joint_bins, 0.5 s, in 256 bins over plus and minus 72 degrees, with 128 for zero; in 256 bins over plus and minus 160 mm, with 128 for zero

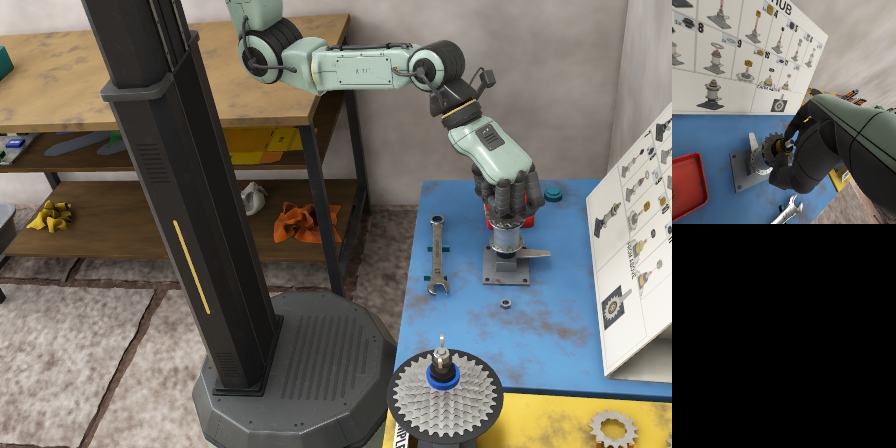R joints 27 3 98 -14 -64 22, 541 -262 949, 2 -3 -100, 69 -73 4, 17, tips 22 31 129, 23 82 130, 8 53 89, -13 49 79. Torso joints 839. Base. Camera 490 -1179 1679, -20 76 -62, 98 14 -14

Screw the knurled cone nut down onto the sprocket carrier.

144 131 124 175 128 53 38 128 128 128 128 128 128 128 128 128 128 128 128 128 128 128 128
